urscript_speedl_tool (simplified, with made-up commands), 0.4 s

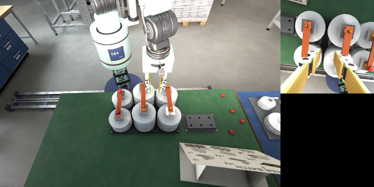R 42 590 439, -2 100 0, -100 -2 1, 42. Base. Camera 852, -5 82 57, 100 6 0

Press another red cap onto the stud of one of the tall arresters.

speedl(in_tool([0.067, -0.225, 0.052, 0.00, 0.00, 0.00]), a=5)
rq_move(194)
set_base([0.000, 0.000, 0.000])
